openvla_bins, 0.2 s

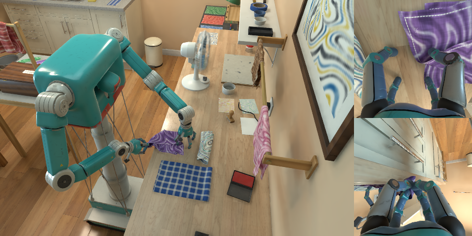R -177 156 1429, 55 2 83, -23 -96 18, 3, tips 0 -8 121, 2 0 118, 0 9 121, -10 0 122. L 47 133 1442, 0 73 69, -90 29 -31, 80, tips 0 47 123, 46 0 123, 0 -47 123, -47 0 123. Base. Camera 2011, -1 -73 -69

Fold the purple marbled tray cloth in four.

128 121 120 125 127 131 0 128 128 128 128 128 128 128 128 128 128 128 128 128 128 128 128 128 128 161 128 128 128 128 128 128 128 128 128 128 128 128 128 128 128
